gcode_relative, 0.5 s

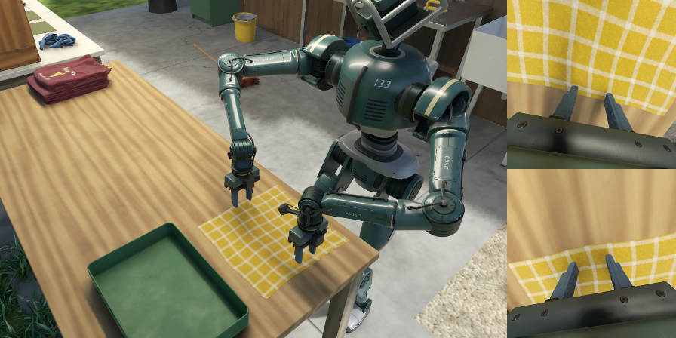R 452 -162 37, 1 -1 -100, -100 0 -1, 48. L 452 137 38, 0 1 -100, -100 0 0, 46. Base. Camera 1027 591 926, -50 -60 -62, -77 64 0

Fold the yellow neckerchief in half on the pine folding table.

T1 G91 G1 X-0.7 Y-0.7 Z-10.3
T2 G91 G1 X0.7 Y-0.6 Z-10.0 A0.0 B0.2 C0.1 S46.0
